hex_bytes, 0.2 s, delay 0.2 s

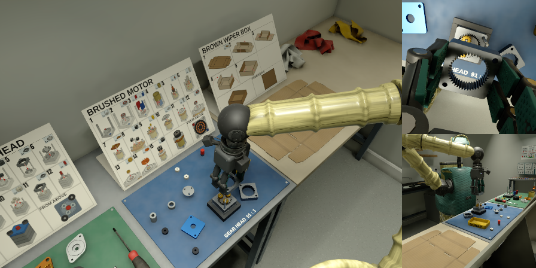R 84 735 495, -1 100 1, 75 0 66, 56. Camera 890, 1 74 67, 100 -1 0

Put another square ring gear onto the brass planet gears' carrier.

80A7ED8B98007FF80C8DC
